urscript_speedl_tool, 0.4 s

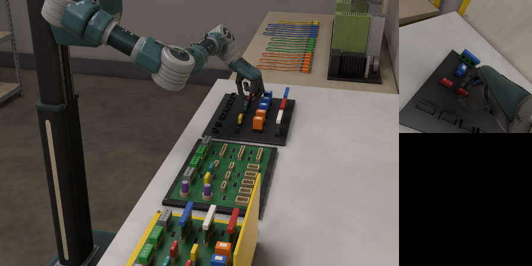R 166 654 1618, 0 100 0, 97 0 -26, 21, tips 16 28 124, 24 64 125, 6 64 125, -10 41 66, -21 39 60. Base. Camera 697, 0 44 90, 100 0 0

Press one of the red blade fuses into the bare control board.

speedl(in_tool([0.001, 0.000, 0.008, 0.00, 0.00, 0.00]), a=5)
rq_move(231)
set_thumb([-0.002, 0.011, 0.000])
set_index([0.000, -0.016, 0.000])
set_middle([0.000, -0.016, 0.000])
set_ring([0.000, 0.000, 0.000])
set_little([0.000, 0.000, 0.000])
set_base([0.000, 0.000, 0.000])
